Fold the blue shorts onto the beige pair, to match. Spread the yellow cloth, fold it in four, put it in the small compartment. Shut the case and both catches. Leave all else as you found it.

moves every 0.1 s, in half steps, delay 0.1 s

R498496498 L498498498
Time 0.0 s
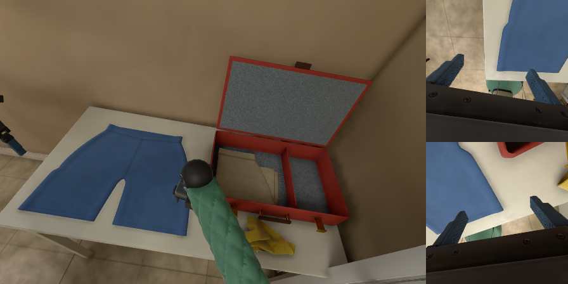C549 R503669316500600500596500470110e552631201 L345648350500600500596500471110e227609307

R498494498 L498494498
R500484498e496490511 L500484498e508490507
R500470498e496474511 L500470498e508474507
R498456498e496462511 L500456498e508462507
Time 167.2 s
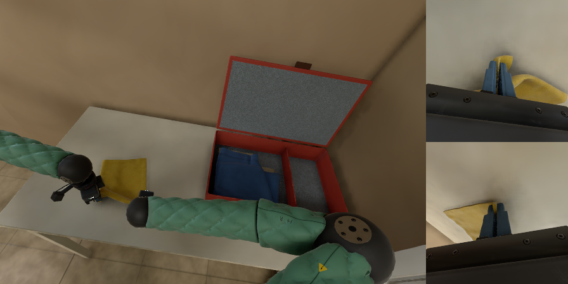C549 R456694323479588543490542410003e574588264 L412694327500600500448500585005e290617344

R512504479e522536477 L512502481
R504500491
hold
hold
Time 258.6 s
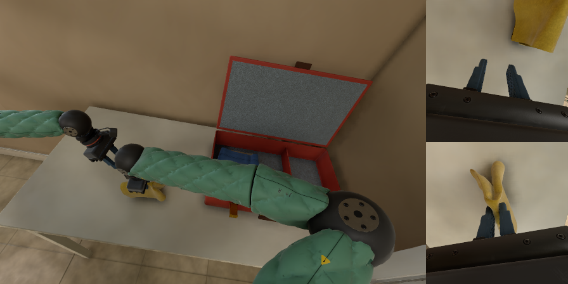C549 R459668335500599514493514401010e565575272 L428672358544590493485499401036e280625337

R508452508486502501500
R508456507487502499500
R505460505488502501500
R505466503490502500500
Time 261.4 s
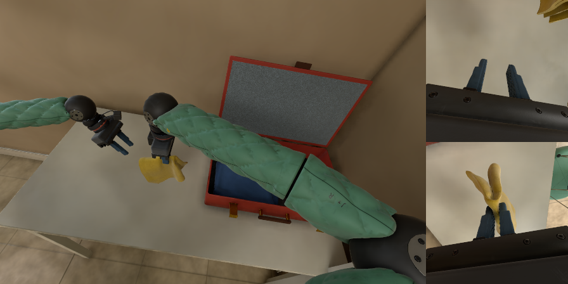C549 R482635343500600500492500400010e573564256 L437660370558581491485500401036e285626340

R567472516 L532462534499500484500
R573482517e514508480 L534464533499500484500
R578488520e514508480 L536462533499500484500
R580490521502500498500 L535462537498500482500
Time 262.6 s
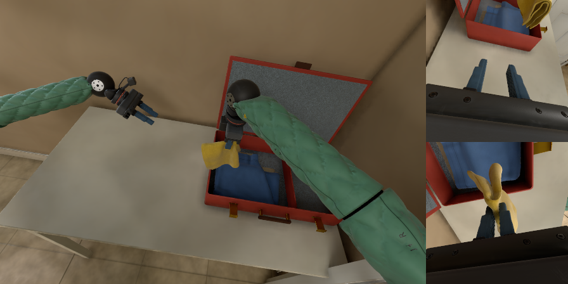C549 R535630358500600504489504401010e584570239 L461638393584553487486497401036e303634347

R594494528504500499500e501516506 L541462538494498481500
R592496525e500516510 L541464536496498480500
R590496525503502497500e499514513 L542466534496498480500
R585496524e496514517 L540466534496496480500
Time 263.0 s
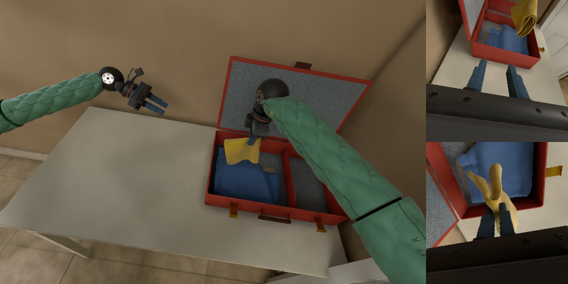C549 R553630364500600505489505401010e585572237 L470632401590542486487495401036e311637349

R583496525504500499500e494514520 L540466532494496481500
R583496525504500499500 L540466532494498481500
R579496524504500499500 L539468530496498482500
R577496522503500497500 L539468530496498482500
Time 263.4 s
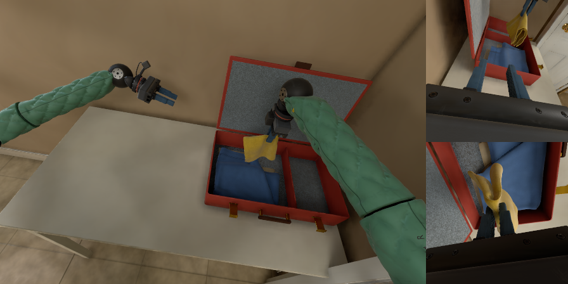C549 R571630369500600508489508401010e586574238 L479626408595529486487493401036e321641350

R576498520503500497500 L539470528496496482500
R572496521504500499500 L537472527495496485500
R570496519504500499500 L534472525495498485500
R567498518e484510538 L536472525497498484500e570512503
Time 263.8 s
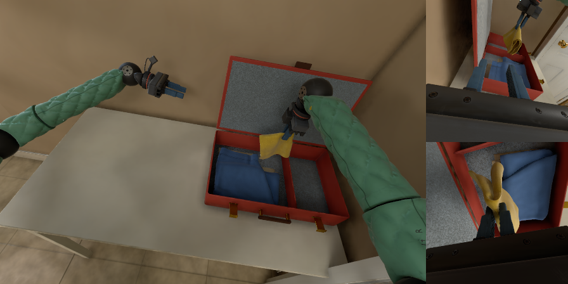C549 R589630375500600510489510401010e585577241 L488620415598517487488490401036e335646351

R563500517503502497500e483510543 L534476523497498484500
R557496518e480512541 L529478522497498486500
R552496515504500499500e481514543 L529480518495498489500
R550498514e479514544 L525478519497498488500
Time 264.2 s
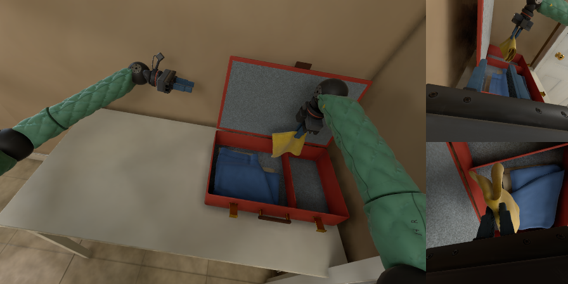C549 R601631378501599511489511401010e584578244 L495616420599508487488489401036e343647351

R546498512504500499500e481520543 L524480515498498490500
R537496510 L520484514498498490500
R520496506 L510488506
R506496501 L502496500
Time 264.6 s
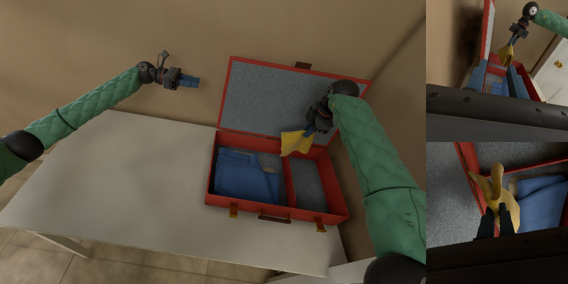C549 R610631381501599513489513401010e582579248 L500614423599501488488488401036e352649351

L496494499
hold
hold
hold
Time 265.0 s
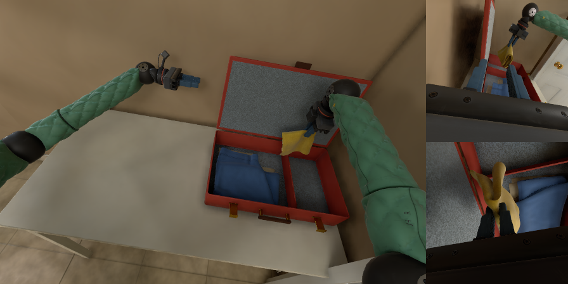C549 R611631381501599513489513401010e582579248 L500613423599500488488488401036e352649351

R496494499
R494494499 L496494499
L494494499
R495494497
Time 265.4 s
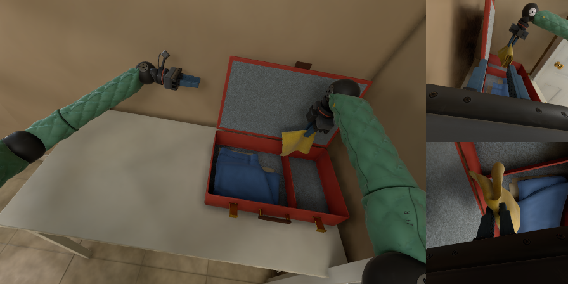C549 R610631381501599513489513401010e582579248 L500613423599500488488488401036e352648351

hold
hold
hold
hold
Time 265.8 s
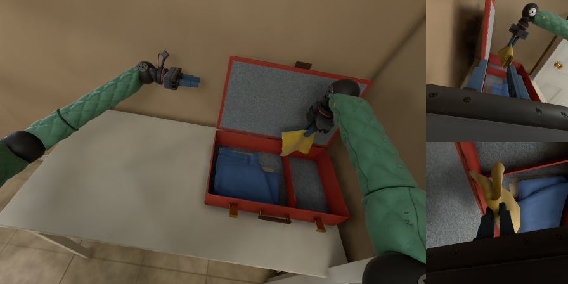C549 R610631381501599513489513401010e582579248 L500613423599500488488488401036e352648351

hold
Re483498526
Re478478529
Re474470532
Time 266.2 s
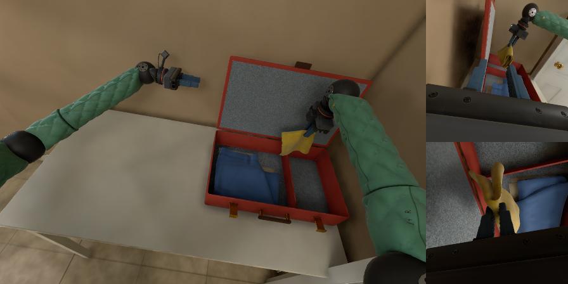C549 R610631381501599513489513401010e581576248 L500613423599500488488488401036e352648351

R496492499e471466535
R496494499e469468537
Re469470536
Re467472538
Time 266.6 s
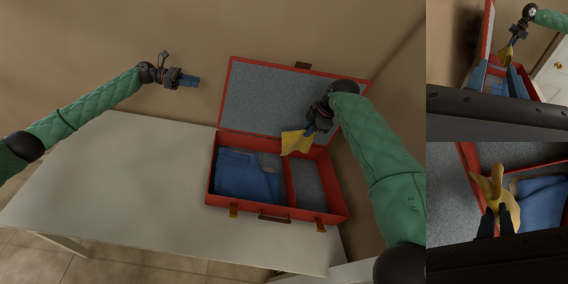C549 R610631381501599513489513401010e579568249 L500613423599500488488488401036e352648351

Re466474540
Re466478540
Re464478541
Re464482543
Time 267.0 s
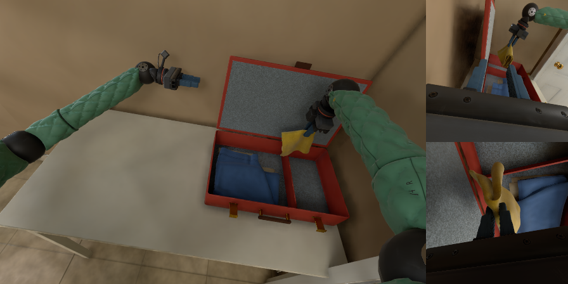C549 R610631381501599513489513401010e574559251 L500613423599500488488488401036e352648351

hold
hold
hold
hold
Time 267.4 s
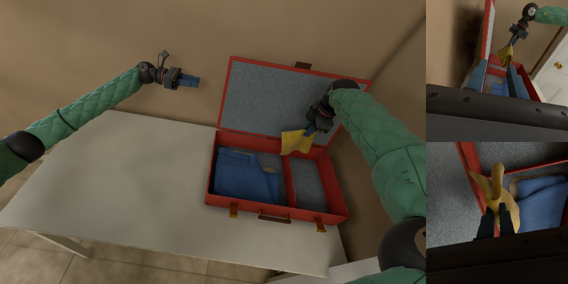C549 R610631381501599513489513402010e570554253 L500613423599500488488488401036e352648351

hold
hold
hold
R514496497502500500500
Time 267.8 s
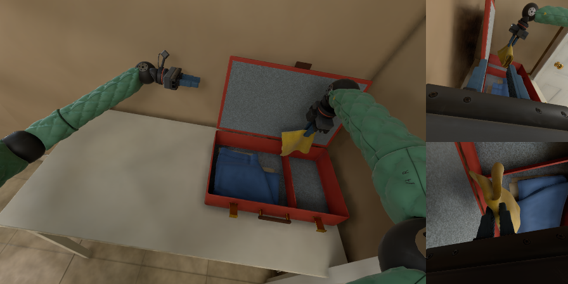C549 R610631381501599513489513401010e571554253 L500613423599500488488488401036e352648351

R534496497e503552532
R549500497e506568536
R553502499e504574538
R553504499502502498500e505578540 L498496498
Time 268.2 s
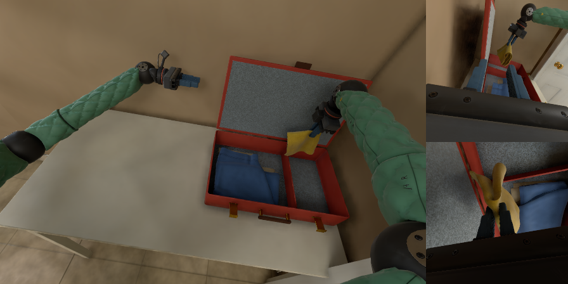C549 R619632382501599514489514402010e573561254 L500613423599500488488488401036e352648351

R555506498503502497500e503580542
R553510501e495582550
R551514501e485580561
R548522502e474578569
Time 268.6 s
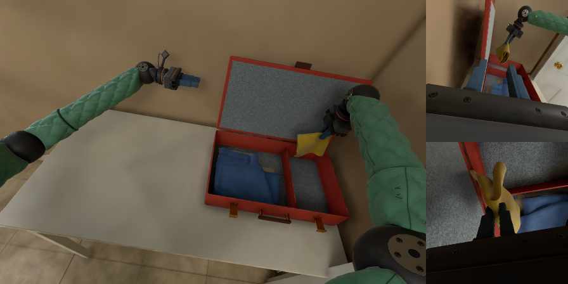C549 R630634382501599515489515402010e575571256 L500613423599500488488488401036e352648351

R544526503
R538538504
R529548504
R518554500502500498500
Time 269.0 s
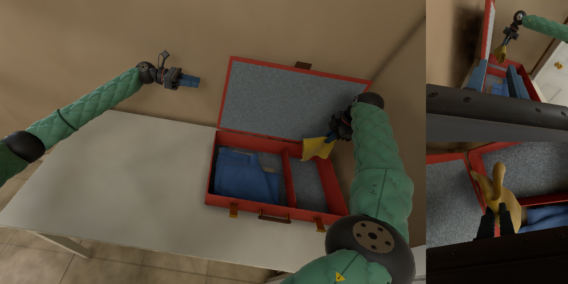C549 R639642383501599515489515402010e573581263 L500613423599500488488488401036e352649351

R508554498
R501546496504500499500
R495542495
R495534495504500499500
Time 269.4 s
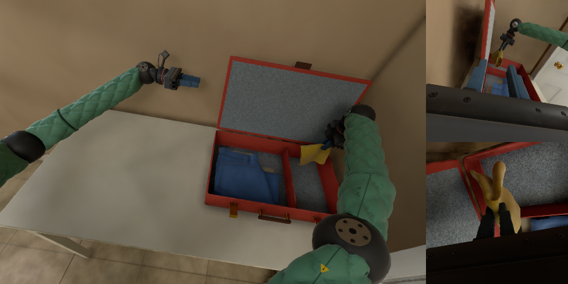C549 R642655384502599516489517402010e573590266 L500613423599500488488488401036e352648351

R493530495
R495516495
hold
hold
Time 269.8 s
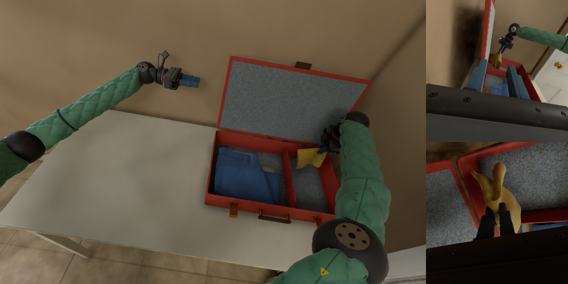C549 R642660384502598517489517402010e573592266 L500613423599500488488488401036e352649351

hold
hold
hold
hold
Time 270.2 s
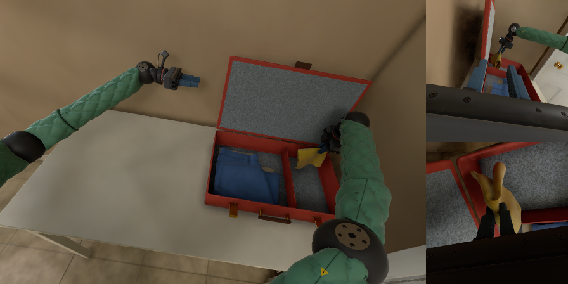C549 R642660384502598517489517402010e573592266 L500613423599500488488488401036e352649351

hold
hold
hold
hold
hold
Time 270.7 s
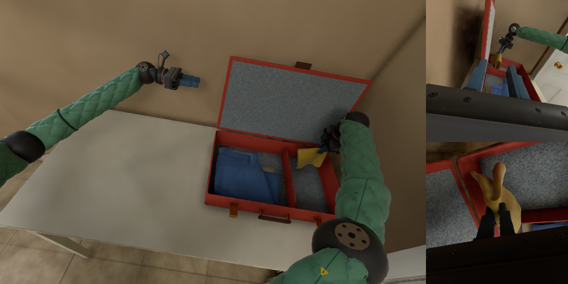C549 R642660384502598517489517402010e573592266 L500613423599500488488488401036e352649351

hold
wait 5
Re467522544
Re464516551
Re463516553
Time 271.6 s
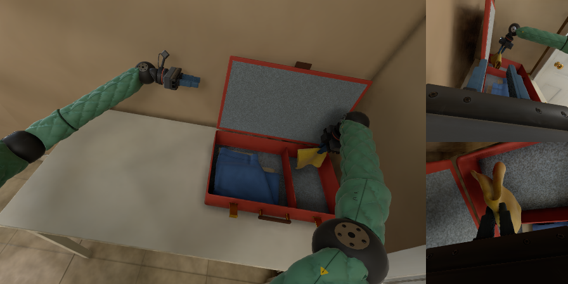C549 R642660384502598517489517402010e573590266 L500613423599500488488488401036e352648351

Re464522551
Re464522549
Re464522549
hold
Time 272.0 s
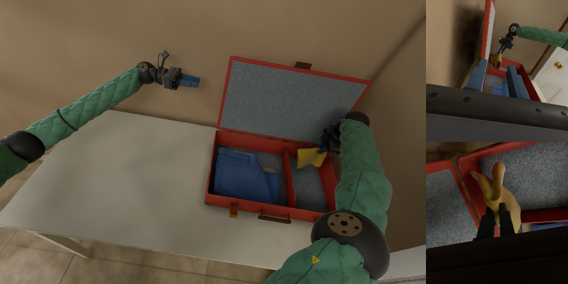C549 R642660384502598517489517402010e570585269 L500613423599500488488488401036e352649351

Re467532546
hold
hold
hold
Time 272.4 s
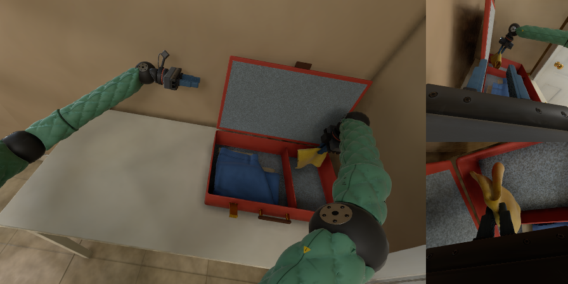C549 R642660384502598517489518402010e568583270 L500613423599500488488488401036e352649351

hold
hold
R493506487
R494516481500502500500e498546511
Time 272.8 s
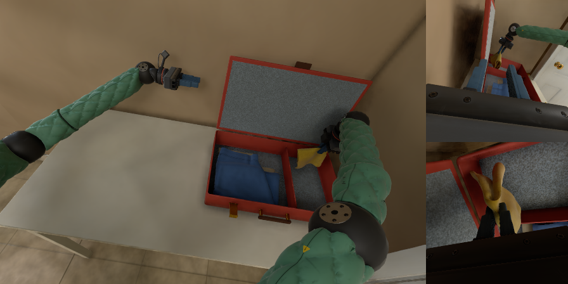C549 R642660384502598517489518402010e569583269 L500613423599500488488488401036e352649351

R494520475e509548502
R496522472e508544498
R495518470502500500500e510534492
R493512469e517536482
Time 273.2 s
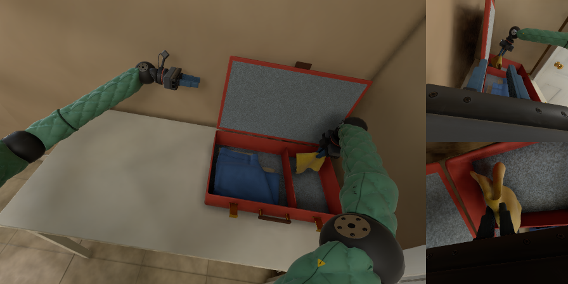C549 R642665380502599517488517402010e573584264 L500613423599500488488488401036e352649351

R492510465504500499500e523532474
R491510461e523532474
R493508459504500499500e524530470
R493510459e520532471
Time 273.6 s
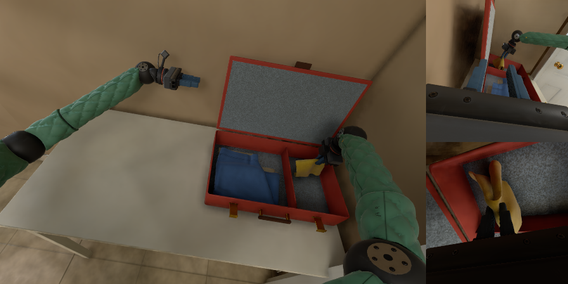C549 R641668374502598519488519403010e580584253 L500613423599500488488488401036e352648351

R494510462504500499500e519534473
R492512465e517542476
R493516467504500501500e516544480
R493518469e511540483
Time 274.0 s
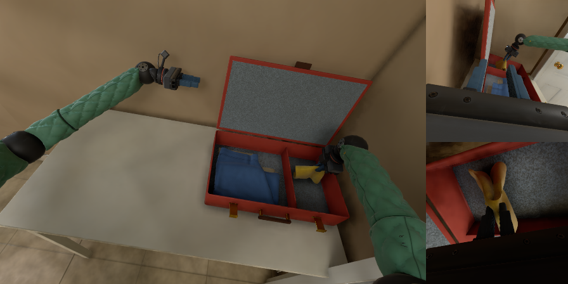C549 R640672366503598521489521403010e588588238 L500613423599500488488488401036e352649351

R494516473504500499500e508532488
R494516473e505526495
R493516477504500499500e504526499
R493514479e500520502
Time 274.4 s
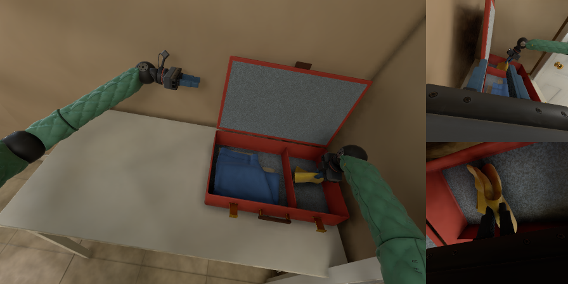C549 R639676361503597523488523403010e591590232 L500613423599500488488488401036e352648351

R495506487e497518513
R497498495e493514524
hold
hold
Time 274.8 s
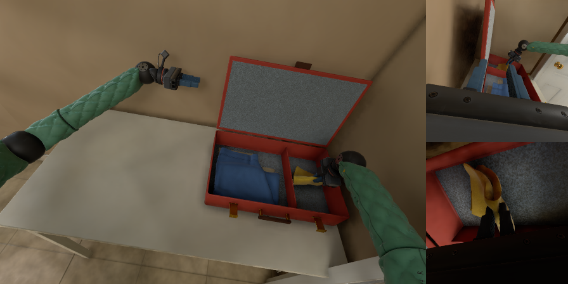C549 R639679358503597524488524404010e592591229 L500613423599500488488488401036e352648351

hold
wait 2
R498492498
hold
hold
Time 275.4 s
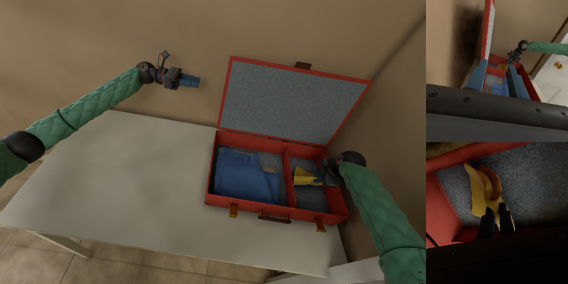C549 R639679358503597524488524404010e592591229 L500613423599500488488488401036e352648351

hold
Re490508529
Re486492540
Re481476543
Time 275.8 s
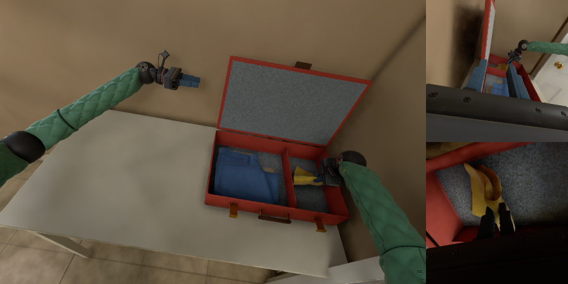C549 R639679358503597524489524404010e592589230 L500613423599500488488488401036e352649351

Re478470548
Re478476548
Re476478550
Re477482552
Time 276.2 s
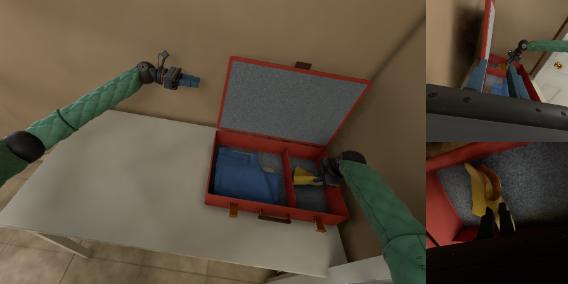C549 R639679358503597524488524404010e589582233 L500613423599500488488488401036e352649351

Re477486544
hold
hold
hold
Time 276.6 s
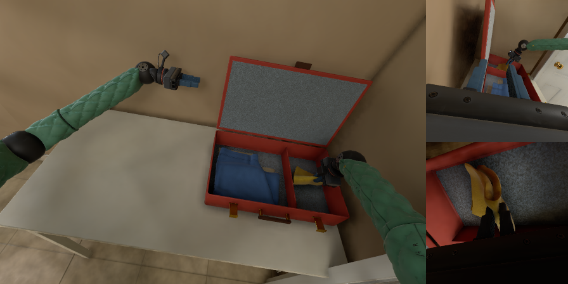C549 R639679358503597524489524404010e587576237 L500613423599500488488488401036e352649351

R496502493
R493508487500498498500e503532512
R490512484502496498500e506532507
R489514480502494498500e507532503
R489516480500492498500e508540498
